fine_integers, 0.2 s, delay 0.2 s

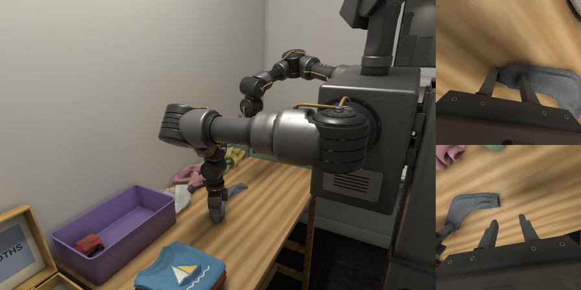R 503 -233 162, 0 0 -100, -17 -99 -1, 45. L 496 58 16, 4 -6 -100, 50 -86 7, 45. Base. Camera -29 792 662, 53 -76 -37, -83 -55 -4
50260,-23302,16231,-31252,2683,-31,4487,49632,5827,1599,29674,7982,294,4517,0,0,0

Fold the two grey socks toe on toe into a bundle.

50308,-23286,16257,-31253,2683,-27,4487,49819,5432,1471,29676,7983,291,3930,-6,0,-3
